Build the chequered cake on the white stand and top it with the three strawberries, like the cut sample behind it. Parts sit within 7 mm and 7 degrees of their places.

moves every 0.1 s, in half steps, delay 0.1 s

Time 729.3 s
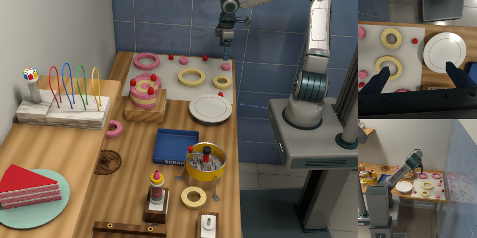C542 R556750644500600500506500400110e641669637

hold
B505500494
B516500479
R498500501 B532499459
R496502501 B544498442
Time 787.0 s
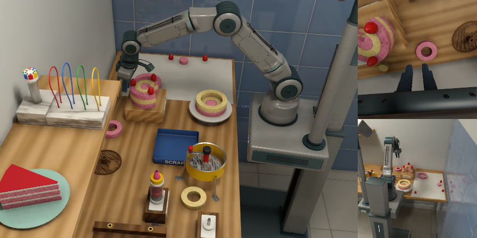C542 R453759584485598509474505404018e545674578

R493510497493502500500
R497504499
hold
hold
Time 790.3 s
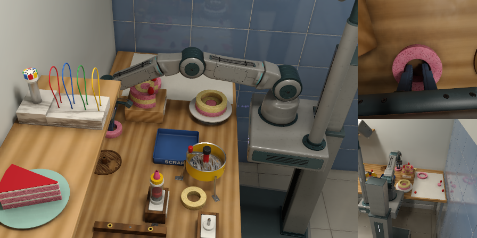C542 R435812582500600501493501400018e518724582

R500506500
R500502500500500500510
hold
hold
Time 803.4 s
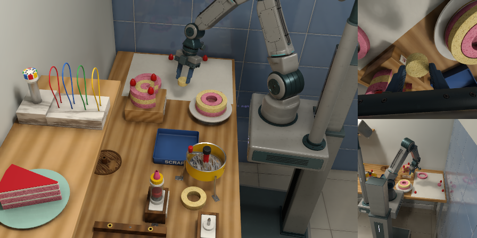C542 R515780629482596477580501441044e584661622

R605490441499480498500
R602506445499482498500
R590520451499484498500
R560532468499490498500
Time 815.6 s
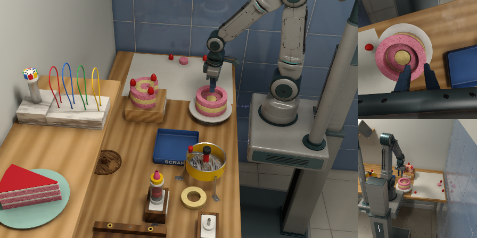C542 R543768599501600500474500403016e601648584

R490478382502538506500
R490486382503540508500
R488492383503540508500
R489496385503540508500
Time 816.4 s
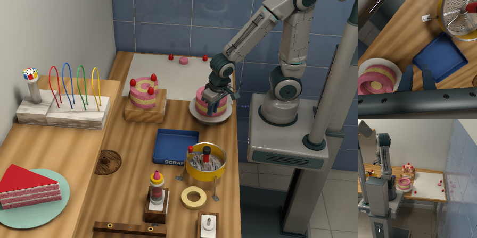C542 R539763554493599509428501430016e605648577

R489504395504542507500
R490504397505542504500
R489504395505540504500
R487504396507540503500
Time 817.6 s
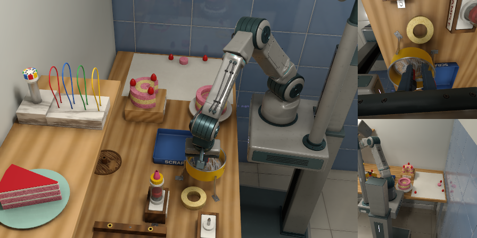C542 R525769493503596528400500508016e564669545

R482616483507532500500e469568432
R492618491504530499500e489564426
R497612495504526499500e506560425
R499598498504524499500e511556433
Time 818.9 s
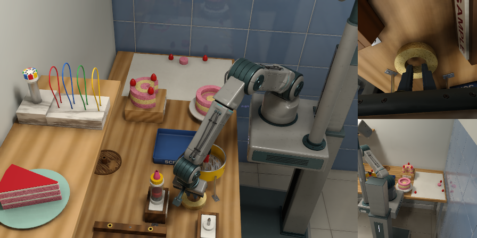C542 R521806489513594532408500539016e559693519

R504510507e509502492
R506510506e509502492
R506510506e507502493
R503510505e506504491
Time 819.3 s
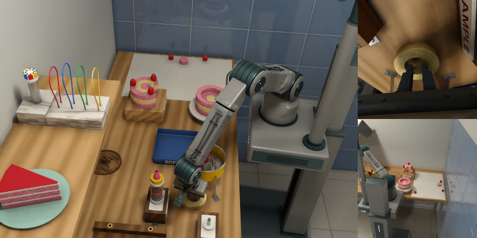C542 R522808490513594532408500539016e560693518

R502510503e504504492
R502512503e503506493
R502512503e503506493
R502512503e504506492
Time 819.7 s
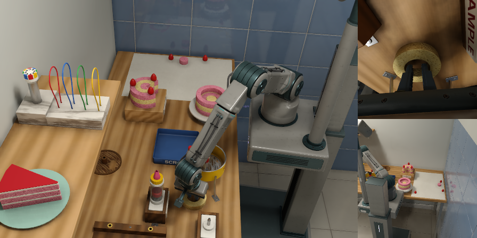C542 R523810491513594532408500539016e561694516

R501510502e504506492
R501512504e503506493
R499510503e501506494
hold
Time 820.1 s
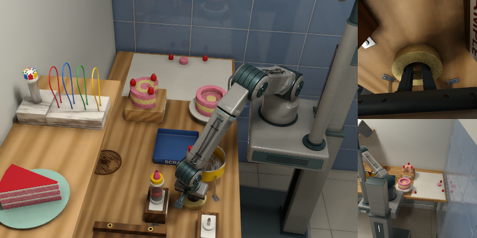C542 R523812491513594532408500539016e562695515

R500502500500502500509
R501500502
R501500502500500500500
hold
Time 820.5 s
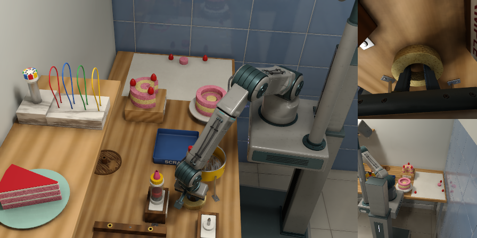C542 R523813491514594531408500539024e562696514

hold
hold
R495486492500498500500
R488470482500496500500
R478444467500490500500
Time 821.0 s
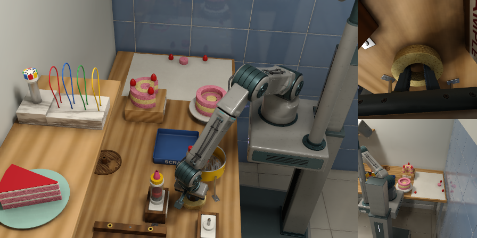C542 R522811490513594532408500538024e562696514

R474422460500488500500
R477404465500486500500
R484396479500488500500
R492392496500490500500
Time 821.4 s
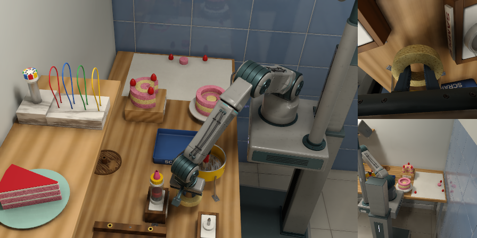C542 R518795483510594533405500530024e564692515

R498386504500492500500
R505388523
R509396542
R515420574
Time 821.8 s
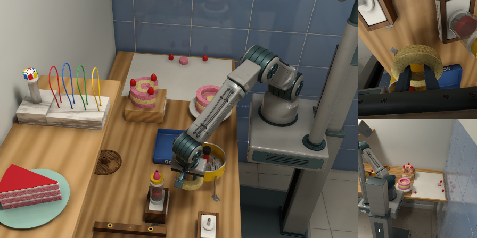C542 R518773486509594533403500526024e568682521

R519444595
R525464608
R526474609500502500500
R524480613500504500500
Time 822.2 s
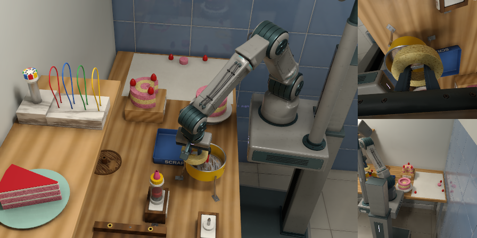C542 R522762504509594533403500526024e575668534

R524484616
R525490618502504499500
R526496617502504499500
R525504615502504499500
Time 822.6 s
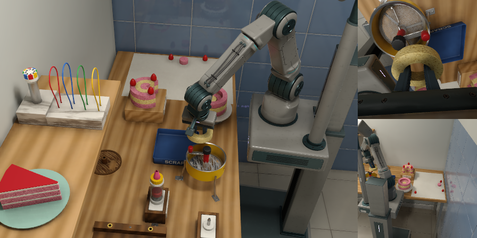C542 R527760528510594533404500529024e582658548

R524510616500504500500
R524518616501504502500
R523524614501504502500
R524526613502504499500
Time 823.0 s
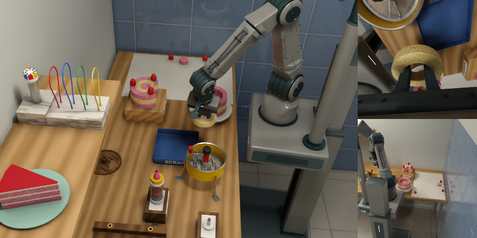C542 R532763551510594532405500531024e588653560

R521528613502504499500
R523530614500504500500
R521530613500504500500
R521530613500504500500
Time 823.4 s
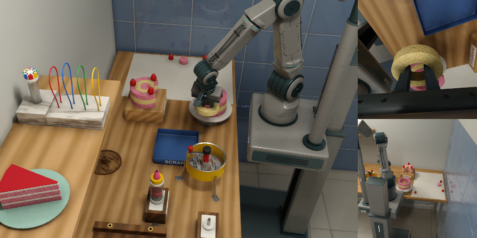C542 R537769574512594532406500534024e590651567

R523530612500504500500
R523532612500504500500
R522532610502504499500
R520530599503504501500
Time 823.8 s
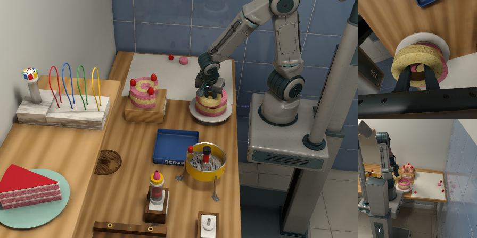C542 R542775597513594531407500537024e589650572

R516524586501504502500
R513516563
R507510543
R502504521
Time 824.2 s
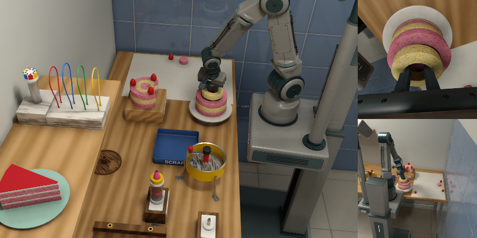C542 R545780612513594531408500539024e584652575

hold
R500500500
hold
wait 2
R500504500
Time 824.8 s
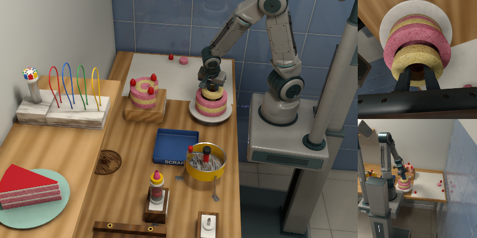C542 R545780614513594531408500539024e583652575

R498508501
R498510501
R498512501
R500512500
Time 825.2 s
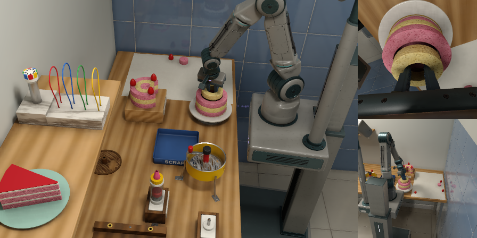C542 R545782614513594531408500539024e581653575

R500512500
R500512500
R500512500
R500512500
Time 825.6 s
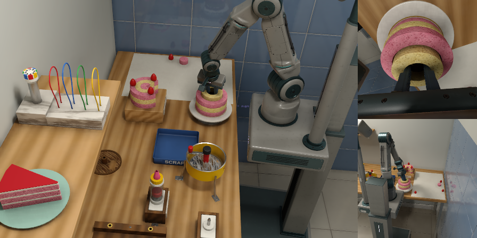C542 R545784614513594531408500539024e578654574

R500512500
R500512500
R500512500
R501512502
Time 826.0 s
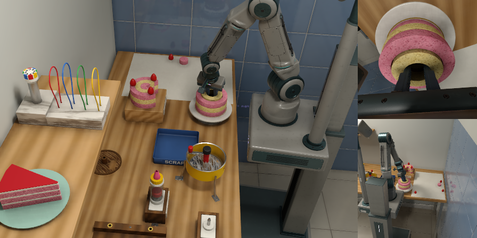C542 R545787614513594532408500539024e575655573

R501510502
hold
hold
hold
hold
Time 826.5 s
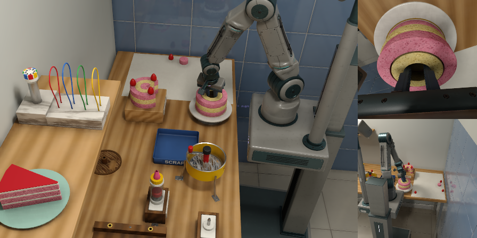C542 R545788614513594531408500539024e573656573

hold
hold
hold
hold
R500500500500500500490
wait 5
R500484500
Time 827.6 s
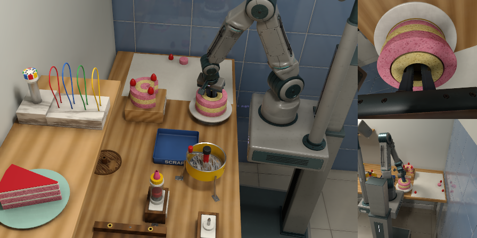C542 R545788614513594531408500539014e573656573

R499466506500498500500
R491452530498486501500
R482452560496474501540
R474472584494466502500
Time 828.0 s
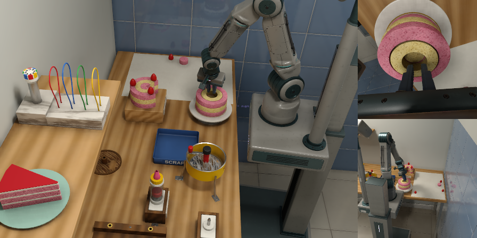C542 R544782618511594531406500533014e579653575

R471494591494462502500
R473510590494460502500
R473514582493460500500
R478516579493460500500
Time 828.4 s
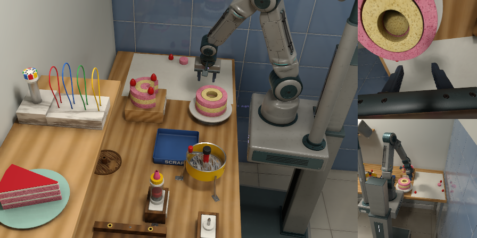C542 R538780636502596528400500508054e579653584

R477516575493460500500
R478516572493460500500
R478516569493460500500
R480516568494460499500
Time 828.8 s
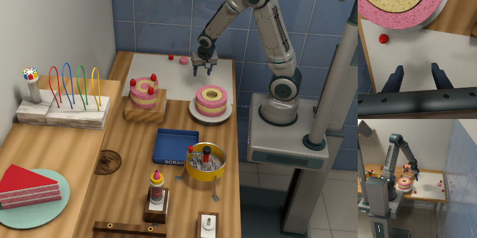C542 R534784651496597523402500480054e575656597

R479514566494460499500
R481514565493460497500
R481516565493460497500
R481516565493460497500
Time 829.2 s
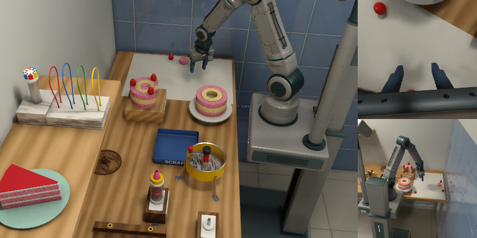C542 R530787664492598516411500454054e574661612

R481514565495460496500
R483514566495462496500
R483516566495462496500
R482516567495460496500
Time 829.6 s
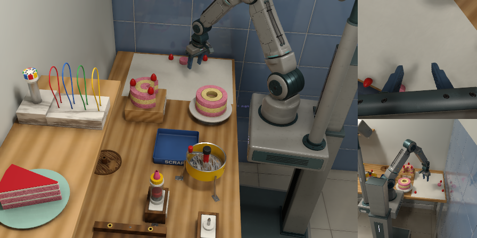C542 R526790677491599510427500432054e575668626

R480516568497460495500
R481516570497460495500
R481518573497462495500
R483520576498462494500
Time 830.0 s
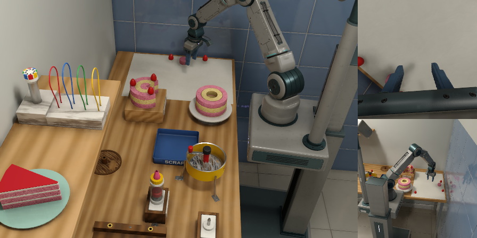C542 R523793691493600504449500414054e575677639

R481522580498462494500
R477524582498460494500
R478530586498462494500
R478538584500464493500
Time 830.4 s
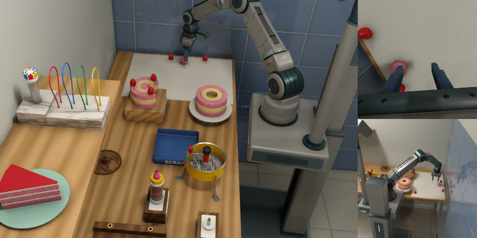C542 R519798707497600501474500403054e573691651

R482544574501470494500
R487542549501480497500
R494532528502490499500
R497516509
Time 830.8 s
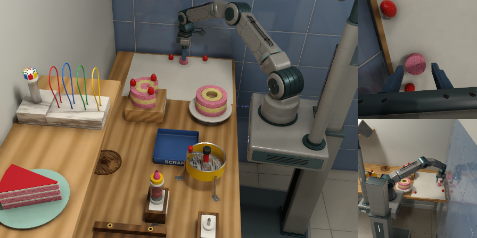C542 R516806720500600499492499400054e568710659

hold
R500500500
hold
hold
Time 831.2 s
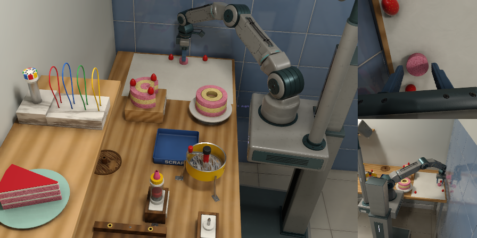C542 R515808721500600500493500400054e567713659

R500502500
R500506500
R500512500
R500512500
R500512500
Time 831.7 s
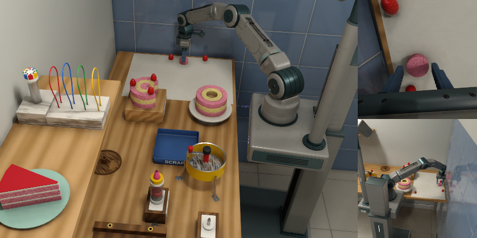C542 R515809721500600500493500400054e567713660

R500512500
R500510500
hold
hold
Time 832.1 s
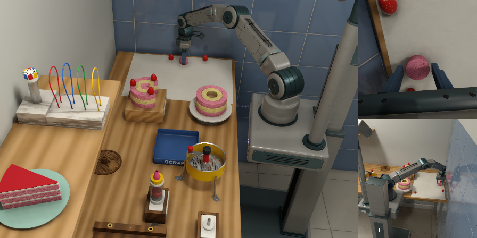C542 R515811721500600500493500400054e567715660

R500500500500500500490
hold
hold
hold
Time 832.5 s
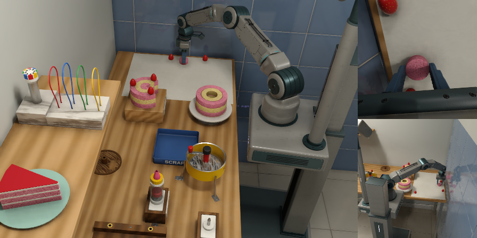C542 R515811721500600500493500400044e567715660

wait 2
R502486492
R506472480
R513456451
R522450421e532400469
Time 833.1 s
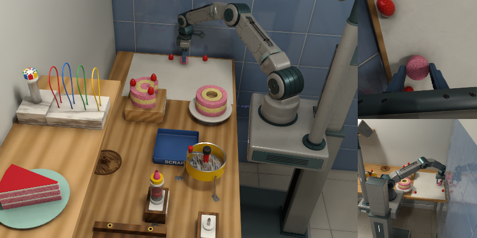C542 R516808718500600500493501400044e567712659

R528448400e535390458
R531450394
R530454392
R528456390
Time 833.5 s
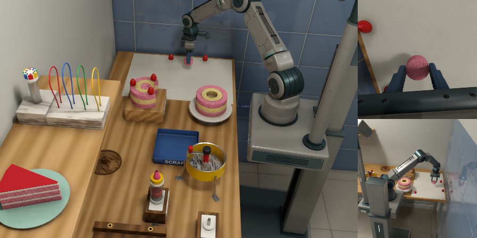C542 R522798699500600501493501400044e573691651

R528458390
R528458390
R530458392
R530458392
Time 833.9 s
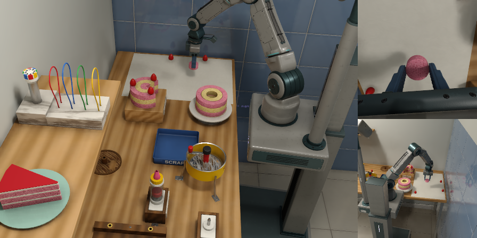C542 R527789677500600501493501400044e578674638

R530458392
R528458390
R530458392
R530458392
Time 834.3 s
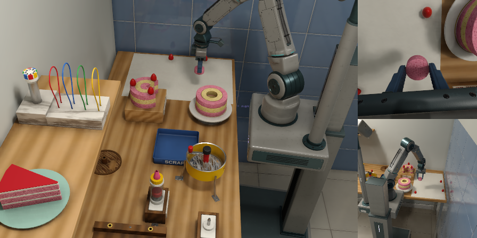C542 R533781655500600501492501400044e584661622

R530458392
R531460391
R530468389
R530480389
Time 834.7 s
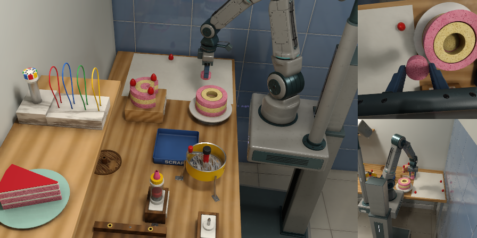C542 R539773633500600501492501400044e592652605

R526504401
R522528421
R513538451
R505534478
